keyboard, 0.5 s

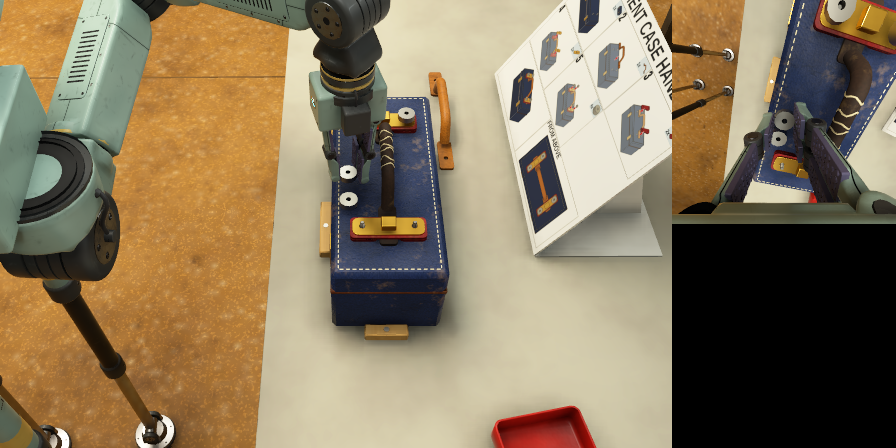R 7 668 630, 0 100 0, 97 0 25, 22. Base. Camera 1639, -1 78 62, 100 1 0

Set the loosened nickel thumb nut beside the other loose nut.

> f15 w1 x6
